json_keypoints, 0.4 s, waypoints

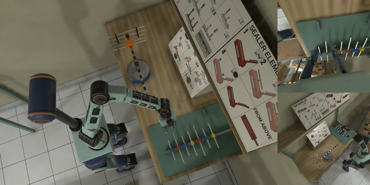R 477 -94 164, 2 -27 -96, 99 12 -1, 44. Base. Camera 370 -372 1782, 0 33 -94, 94 -32 -11
{"arm": {"points": [474.2, -62.2, 279.5, 444.9, -98.2, 164.4, 508.2, -90.3, 163.5]}, "base": [0.0, 0.0, 0.000]}

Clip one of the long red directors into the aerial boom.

{"arm": {"points": [489.6, -161.3, 239.2, 457.0, -197.1, 124.8, 520.8, -198.1, 124.8]}, "base": [0.0, -0.1, 0.000]}
